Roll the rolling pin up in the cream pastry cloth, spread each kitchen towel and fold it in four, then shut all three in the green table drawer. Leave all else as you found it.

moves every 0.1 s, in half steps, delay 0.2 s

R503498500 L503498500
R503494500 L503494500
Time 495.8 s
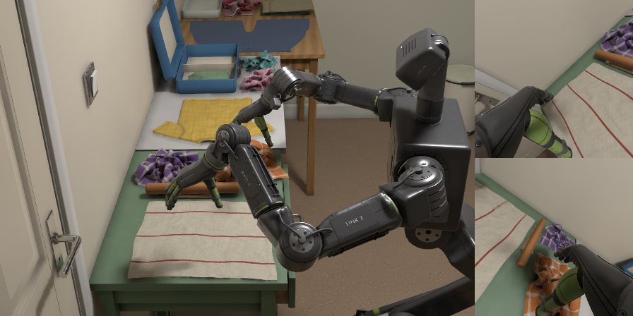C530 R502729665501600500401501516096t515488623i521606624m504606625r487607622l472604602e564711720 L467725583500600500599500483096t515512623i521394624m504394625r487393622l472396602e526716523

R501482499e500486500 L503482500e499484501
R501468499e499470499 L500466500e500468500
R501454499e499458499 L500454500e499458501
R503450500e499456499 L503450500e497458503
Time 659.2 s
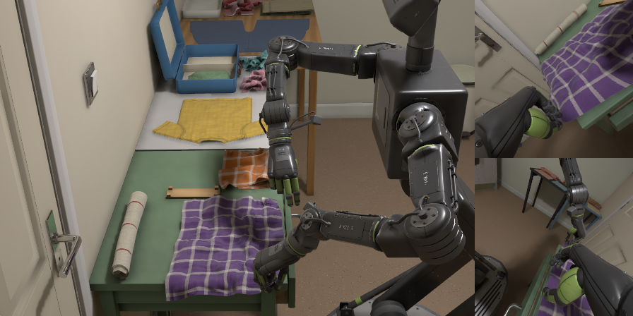C530 R530737604514599500498500400045t515517624i524577625m506577625r490540566l479539560e528674703 L512759543500600500599500489005t514467626i524448626m506447628r490457556l478459551e585682487

Lt499507500m500497500
Lt499506500i499497501m500497501
Lt499506500m500496501
Lt499507500i499497501m500496501
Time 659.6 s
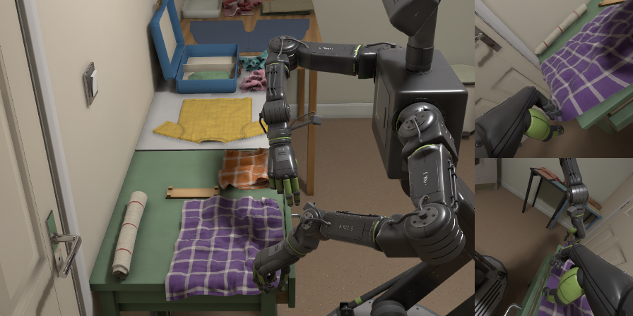C530 R530737604514599500498500400045t515517624i524577625m506577625r490540566l479539560e528674703 L512759543500600500599500489018t513476626i524445627m505443629r490457556l478459551e585682487

Lt499506499m500496500
Lt499505499i499497500m500496500
Lt499506499m500496501
Lt499507499i499497500m500495501
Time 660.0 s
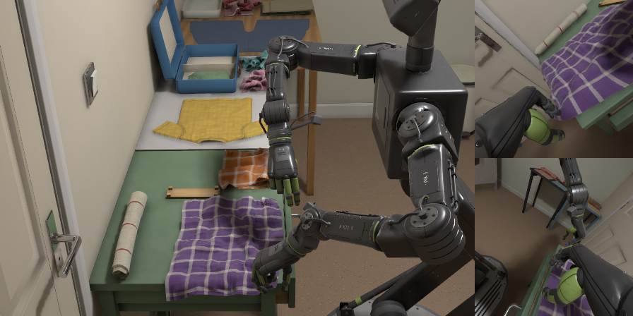C530 R530737604514599500498500400045t515517624i524577625m506577625r490540566l479539560e528674703 L512759543500600500599500489029t512484626i522442628m505438629r490457556l478459551e585682487

Lt499507499i499497501m500495501
Lt499505499i499497501m500497500
Lm500497499
Li500498501m500497500
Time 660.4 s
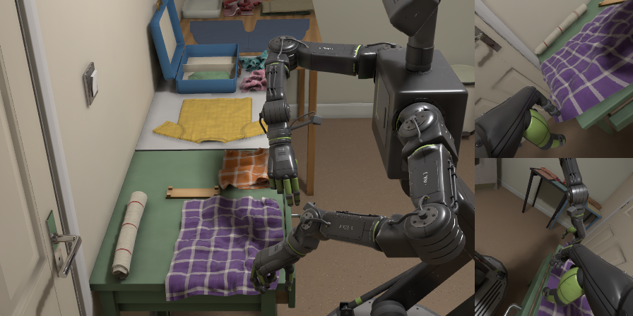C530 R530737604514599500498500400045t515517624i524577625m506577625r490540566l479539560e528674703 L512759543500600500599500489040t511492625i521442628m505432631r490457556l478459551e585682487

Lm500497500
Lt500499500m500497500
Li500498501
Li500498500m500497499
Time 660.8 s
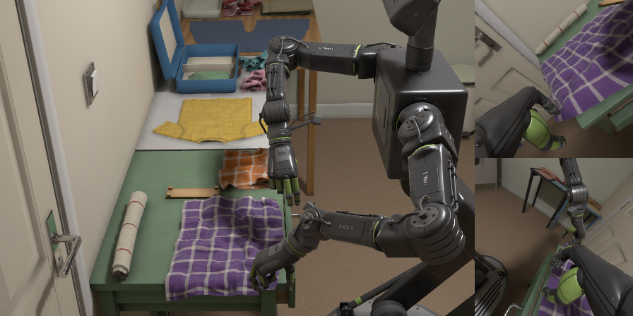C530 R530737604514599500498500400045t515517624i524577625m506577625r490540566l479539560e528674703 L512759543500600500599500489044t510493624i521440628m505428630r490457556l478459551e585682487

Li500498500
Lm500497500
Li500497501m500496501
Lm500496500
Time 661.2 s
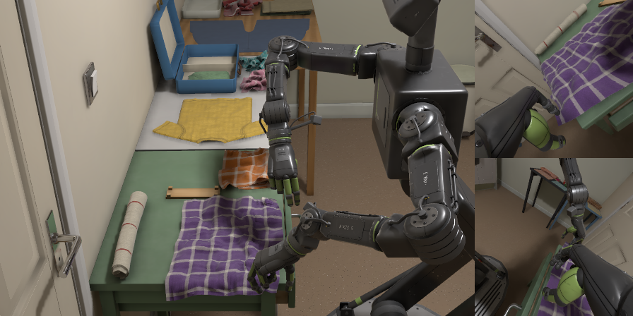C530 R530737604514599500498500400045t515517624i524577625m506577625r490540566l479539560e528674703 L512759543500600500599500489045t510493624i520441628m505425629r490457556l478459551e585682487

Lm500497500
Li501498501m500497500
Li501498500m500496500
Li500498501
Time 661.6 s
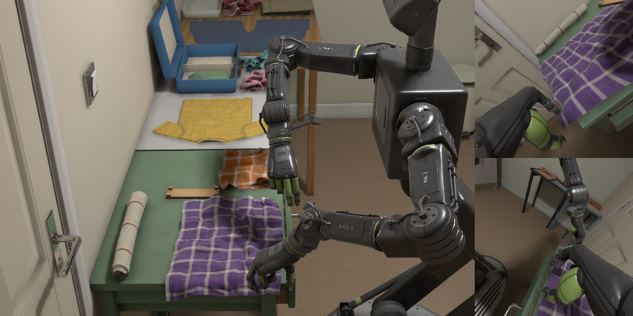C530 R530737604514599500498500400045t515517624i524577625m506577625r490540566l479539560e528674703 L512759543500600500599500489048t510493624i520438628m505421630r490457556l478459551e585682487

Lm500496500
Lm500496500
Li500498500
L501494501t505491500i503486498m502508495r500503510l501502509
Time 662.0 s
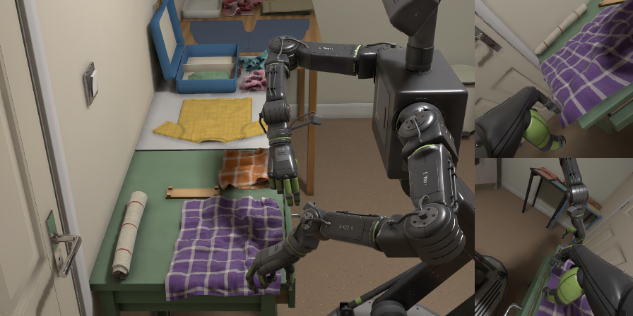C530 R530737604514599500498500400045t515517624i524577625m506577625r490540566l479539560e528674703 L512759543500600500599500489052t510493624i521436628m504416630r490457556l478459551e585682487

L501484501i503486498
L500470503i502490498m501506497
L499456504500502500500t501497500i501498499
R501496501 L495450509499508501500i500501499
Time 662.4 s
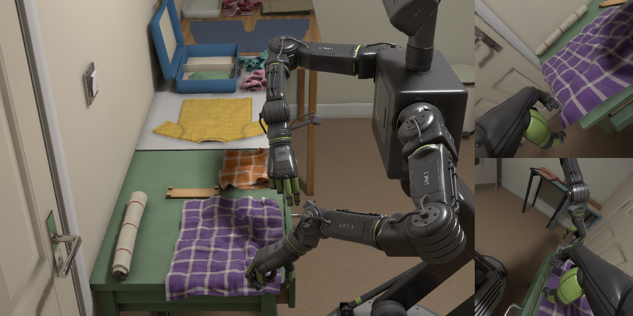C530 R530737604514599500498500400045t515517624i524577625m506577625r490540566l479539560e528674703 L512757543500600500599500489047t515485624i523423627m506423625r490460565l479461559e586682487

L486458517499518501500
L477474525499526501500
L468486530497532503500
L465492533497536503500
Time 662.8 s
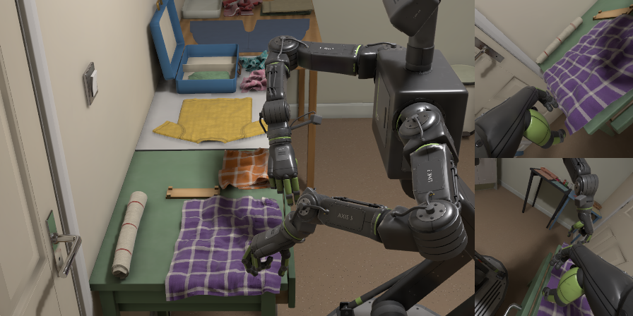C530 R530737604514599500498500400045t515517624i524577625m506577625r490540566l479539560e528674703 L509748545499600500598501479045t515483624i524423626m506423625r490460566l479461560e586680487

L465496533499536504500
R501500501 L465496533499536504500
R497504497 L467494535497538503500e456506514
R491510489 L467494535497538503500e455502515
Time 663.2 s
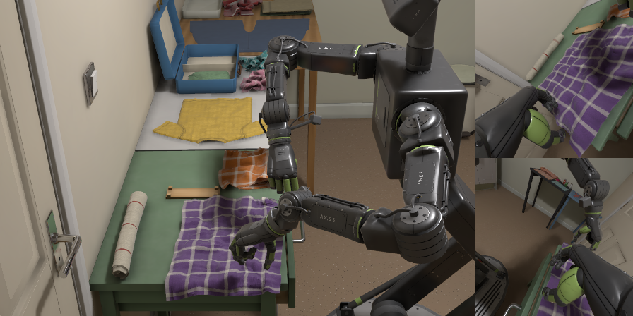C530 R529737604514599500498500400045t515517624i524577625m506577625r490540566l479539560e528674703 L501747552497600499589503454045t515483624i524423625m506423625r490460566l479461560e579683489

R483514481 L465494533497538506500
R477520472 L465496533499538504500
R472522468 L465494533499536504500
R472524468 L465494533497536503500
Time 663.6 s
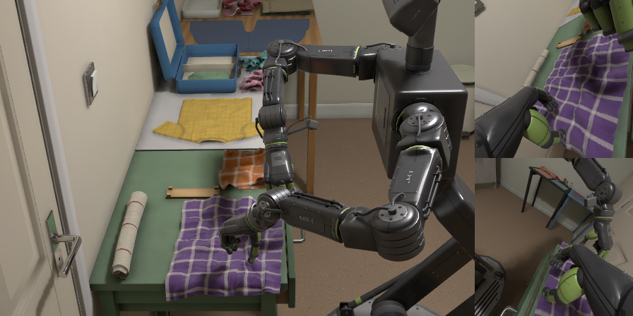C530 R526740601514599500498500400045t515517624i524577625m506577625r490540566l479539560e527676700 L494747559494600498572503431045t515483624i524423625m506423625r490460566l479461560e570684492

R472524471 L465494533496538504500
R475526474 L465494533497538506500
R481530479 L465494533499538504500
R485534483 L467496535497538503500
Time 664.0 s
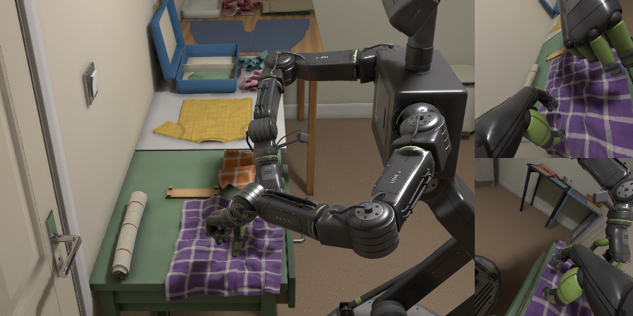C530 R520746594514599500498500400045t515517624i524577625m506577625r490540566l479539560e525681692 L485746566491600499550504414045t515483624i524423625m506423625r490460566l479461560e559686498

R490534488e500518480 L467496535497538503500
R494530494 L465494533496536504500
R497522497 L464496532496536504500
R500512497 L465498533499534504500
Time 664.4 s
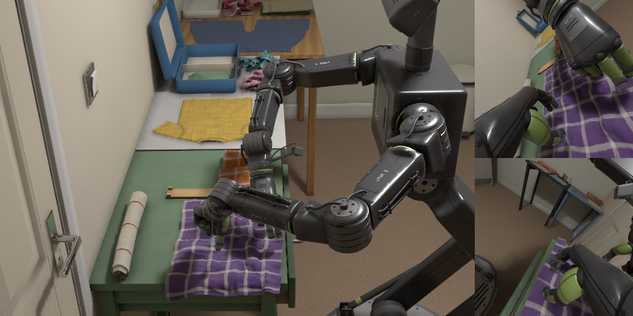C530 R516753590514599500498500400045t515517624i524577625m506577625r490540566l479539560e525686686 L477745573489599500524503403045t515483624i524423625m506423625r490460566l479461560e549689506

L464508535499526504500
R501498501 L463518536499516501500
L463526539499508501500
L461532538e468512560
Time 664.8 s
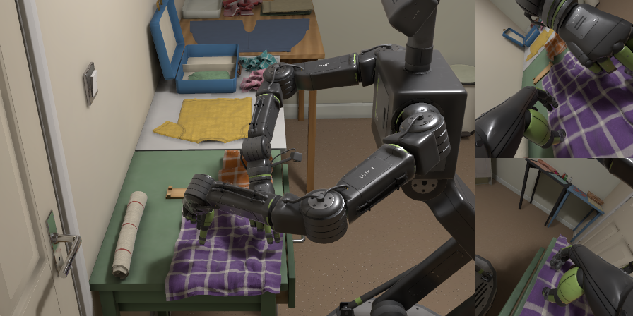C530 R516756589514599500498500400045t515517624i524577625m506577625r490540566l479539560e525688685 L469747581486599502501502400045t515483624i524423625m506423625r490460566l479461560e539692518

L463532536e468510563
L467526532
L478520523
L489512514
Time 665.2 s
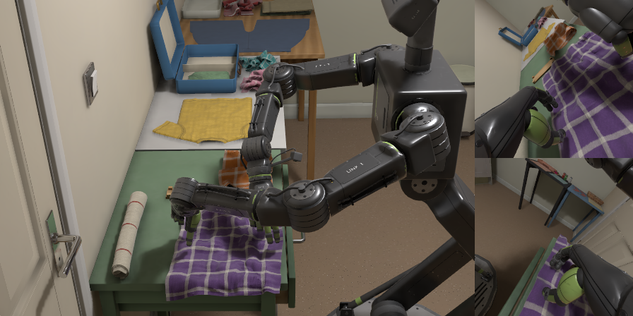C530 R516756589514599500498500400045t515517624i524577625m506577625r490540566l479539560e525688685 L460754589486599502499502400045t515483624i524423625m506423625r490460566l479461560e531695531

hold
L501498501
L501496501500500500500
hold
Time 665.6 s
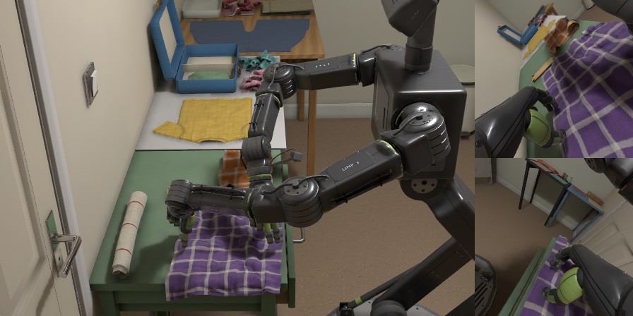C530 R516756589514599499498500400045t515517624i524577625m506577625r490540566l479539560e525688685 L457756591486599502499502400045t515483624i524423625m506423625r490460566l479461560e529696537

hold
R501504501 L501502501
R504516498 L500512503
R506524497 L500520503
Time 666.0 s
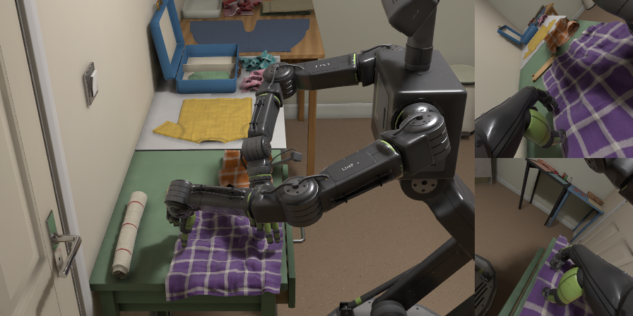C530 R516756589514599499498500400045t515517624i524577625m506577625r490540566l479539560e525688685 L457756591486599502499502400045t515483624i524423625m506423625r490460566l479461560e528696538

R506522500 L500518503
R504516501 L501514501
R501510501 L501510501
R503508500 L503508500
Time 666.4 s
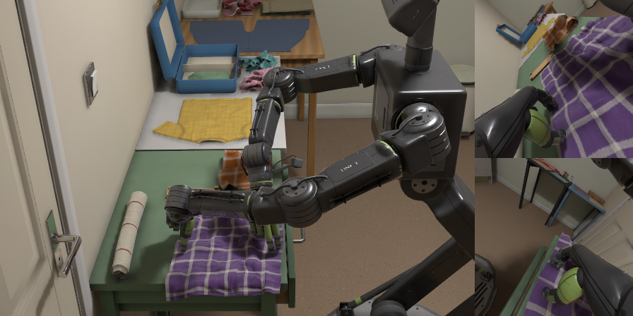C530 R517761589514599500498500400045t515517624i524577625m506577625r490540566l479539560e525691684 L457760591486599502499502400045t515483624i524423625m506423625r490460566l479461560e528698540

R504508501 L503508500
R503508503
Li501499500
Rm500502501
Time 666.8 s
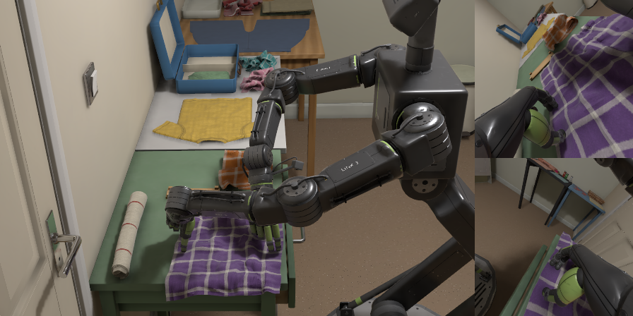C530 R517762588514599499498499400045t515516624i524577625m506576625r490540566l479539560e526693683 L457761592486599502499502400045t515484624i523424625m506423625r490460566l479461560e528699541

Li500498500
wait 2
Rt500505500i500496500m500496501 Lt500495500i500504501m500505500
hold
Rt500505500i500496500 Lt500495500i500504500m500505500
Rt500505500i500496500m500495500 L503510497t500496500i500506500m500505500
Ri500496500 Lt500496500m500505500
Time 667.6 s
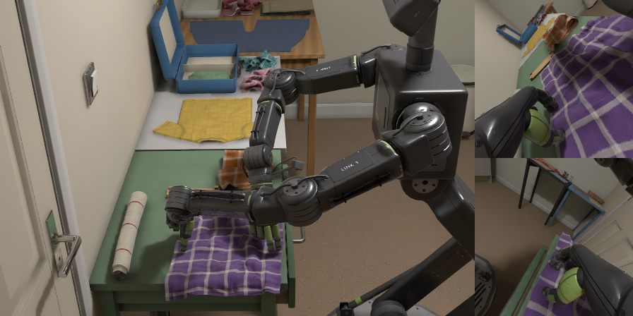C530 R517762588513599499498499400040t515518624i524574625m506574625r490540566l479539560e526693683 L456761592486599503499503400039t515480624i524426626m506427625r490460566l479461560e528699541

Rt500505500i500496500m500496500 Lt500496500i500506500m500505500
Rt500505499i500496500m500496500 Lt500496500i500507500m500505500
Rt500506499i500496500m500496500 L503510494t500496500i500502500m500505500
Rt500505500i500496500m500496501 Lt500495500m500505500
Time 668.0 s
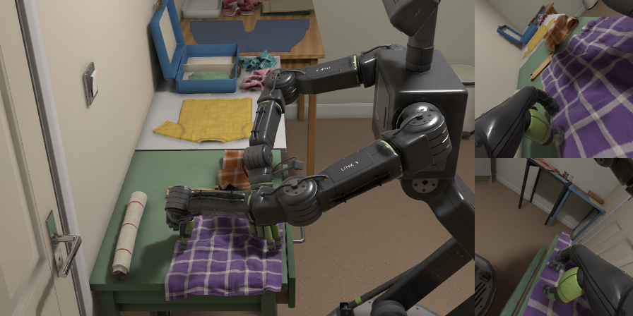C530 R517762589514599499498499400033t515521625i524569625m506569625r490540566l479539560e526693683 L456761592486599503499503400030t515476624i524429626m506433625r490460566l479461560e528699541

R503508503t500504500i500496500m500497501 Lt500495500m500505500
Rt500504500i500496500m500496501 Lt500495500m500505500
Rt500505500i500496500m500496500 Lt500495500m500505500
Ri500496500m500496500 Lt500495500m500505500
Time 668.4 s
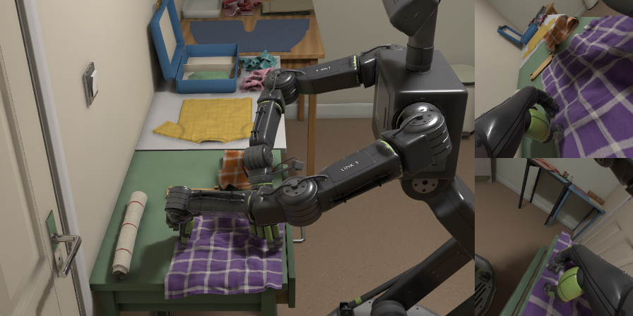C530 R517762588514599499498499400024t515525624i524564625m506564625r490540566l479539560e526693683 L456761592486599503499503400022t515471625i524429626m506439625r490460566l479461560e528699541

Rt499505500i500496500m500496501 Lt500495500m500505500
Rt499505500i500495500m500496501 Lt500495500m500506500
Rt499506500i500495500m500496501 Lt500494500m500506500
Rt500506500i500495500m500496501 Lt500494500m500506500
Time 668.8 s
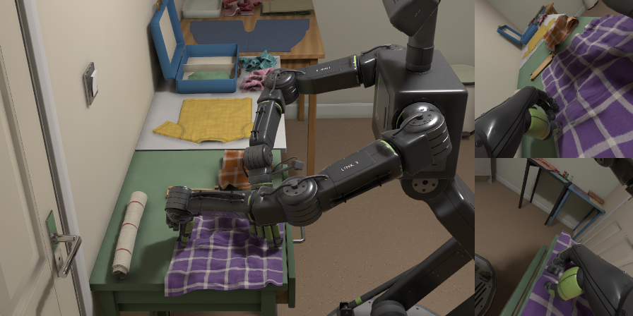C530 R517762589514599499498499400015t516529625i524559625m506559625r490540566l479539560e526693683 L456761592486599503499503400014t515466625i524429626m506446626r490460566l479461560e528699541

Rt500507499i500495500m500495500 Lt500494499
Rt500508499i500495500m500501500 Lt500493499i500502499m500503498
Rt500504499i500494499 Lt501488496i500506499m499507496r500500499l500500499
Rt500508498i499497499m500497499 Lt502479492i499510498m499511494r500500497l500500497
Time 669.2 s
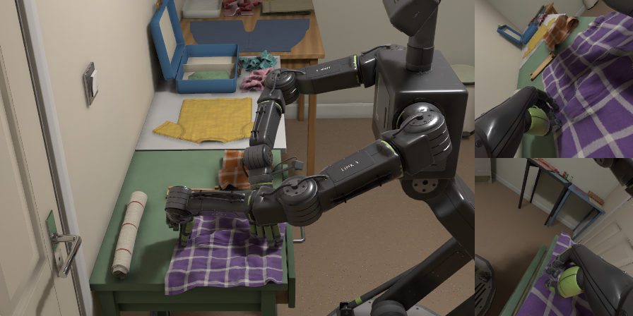C530 R517762588513599499498499400007t515532625i524553626m506555625r490540566l479539560e526693683 L456760592486599503499503400008t515463626i524430626m507450627r490460566l479461560e528699541

Rt501517495i498493497m499491497r500501498l500501498 Lt503472488i499513497m498515492
Rt502526490i497490495m499488495r500500497l500500497 Li499510497r500500497l501500497
Rt503529489i497489495m499488495r500500497l501500497 Lm496516491r500500497
R503504506t503530488i496490495r500500497l501500497 L503504500r500500497l501499498
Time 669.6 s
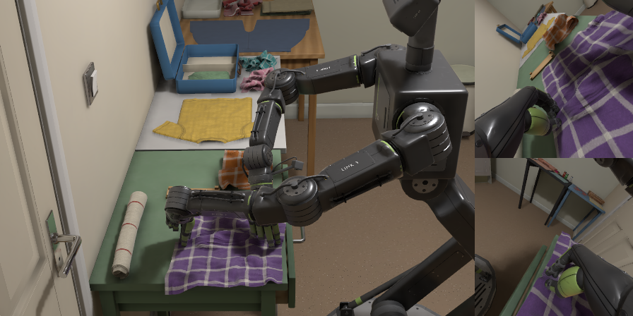C530 R517762588514599499498499400004t515532625i524549625m506553625r490540566l479539559e526693683 L456761592486599502500502400002t516461625i523439624m508449627r490460563l479461558e528699541

R503494506r500500497 L503494500r500500497l500500498
R503478506i496489495m499490495r500500497l500500498 L504478501r500500497l500500498
R504458501i497486494r500500497l500500498 L504458501t502476489i499502499m497516492l500500498
R504450501l500500498 L504448501t500484494i500499500m498512494r500499498l500499498
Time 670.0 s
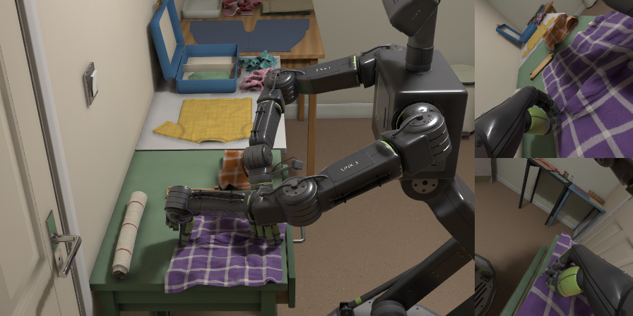C530 R517761589514599500498500400000t516535625i523550626m507550624r490540562l479539555e526692683 L456760591486599502499502400000t516459625i523441623m507449627r491460560l479460555e528698541

R504454501t501528489i494488495m497491495r500501497l500501498 L503452500t499489496i500497501m498510495l500499498
R503466500m497490495 L503466500r499499499
R501482501t501529489l500501499 L501482501r499499499l500499499
Ri493487495r499501499l500501499
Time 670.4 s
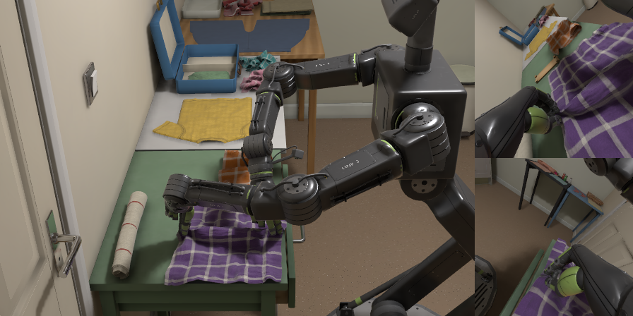C530 R517753589514599499498500400000t517535625i527549625m508550624r490540558l479540553e525687685 L456751591486599502499502400000t518456624i523439624m507449627r491460557l479459552e528695537

Lr500498499
Rt501529488i494486494m497489494r500501499l500501499 L503498503
Rr500502499
hold
